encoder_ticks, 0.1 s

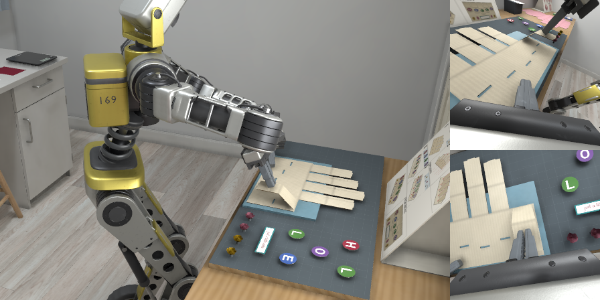R joints 89 54 -112 137 -130 88 -59, 360 -229 86, 37 -24 -90, -54 -84 0, 4. L joints 45 27 -65 79 -66 55 -79, 434 -34 40, -13 -89 -44, -99 15 -1, 0. Torso joints 388. Base. Camera -120 -1441 817, 24 86 -44, 97 -26 3
3064,2665,776,3602,571,3051,1372,4,2563,2354,1309,2942,1298,2669,1145,0,388,0,0,2048

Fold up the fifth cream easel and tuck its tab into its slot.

3051,2641,763,3624,522,3090,1421,7,2562,2350,1295,2930,1282,2668,1150,0,387,0,0,2048
